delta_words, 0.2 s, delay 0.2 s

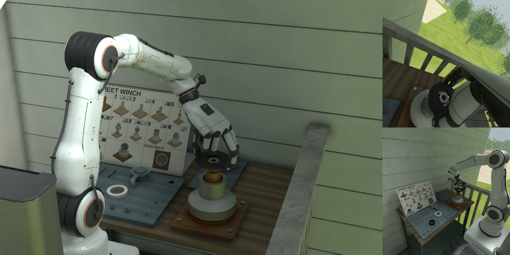R 75 735 1381, 1 100 2, 78 1 -63, 102, tips 22 4 177, 34 127 178, 9 127 178, -14 60 79, -31 60 72. Base. Camera 952, 0 42 91, 100 -1 0

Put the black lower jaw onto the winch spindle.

R down 21 tipnear 1 close 14t501518501i499491500m500491499r500500500l501500500 B500500500
